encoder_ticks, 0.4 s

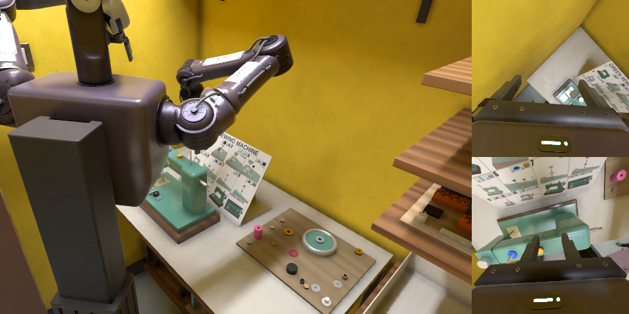R joints 124 37 -120 123 -69 18 -139, 401 -140 290, 1 -1 -100, -76 -65 0, 42. L joints 147 27 -129 80 -74 34 137, 601 216 553, 39 -1 -92, -1 -100 1, 110. Torso joints 807. Base. Camera -601 -372 822, 87 7 -48, 11 -99 6
3464,2472,688,3443,1257,2251,467,42,3724,2356,583,2953,1204,2431,3603,110,807,0,0,2048

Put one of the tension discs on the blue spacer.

3464,2640,582,3484,1240,2148,522,42,3723,2355,582,2953,1204,2431,3604,110,807,0,0,2048
